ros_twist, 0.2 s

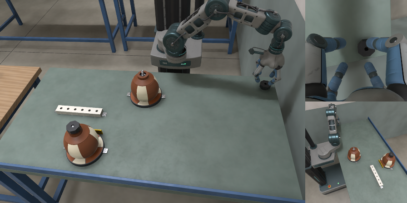R 310 509 945, 0 -2 -100, -50 86 -1, 62, tips 0 -40 157, 41 0 157, 0 40 158, -41 0 157. Base. Camera 1253 164 1785, -65 -17 -74, -16 98 -9

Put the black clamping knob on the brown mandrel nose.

twist: {linear: {x: -0.083, y: 0.083, z: -0.107}, angular: {x: 0.00, y: -0.01, z: 0.44}}
gripper: {position: 0.061}
thumb: {thumb_x: 0.000, thumb_y: 0.000, thumb_z: 0.000}
index: {index_x: 0.000, index_y: 0.000, index_z: 0.000}
middle: {middle_x: 0.000, middle_y: 0.000, middle_z: 0.000}
ring: {ring_x: 0.000, ring_y: 0.000, ring_z: 0.000}
cmd_vel: {linear: {x: 0.000, y: 0.000}, angular: {z: 0.00}}
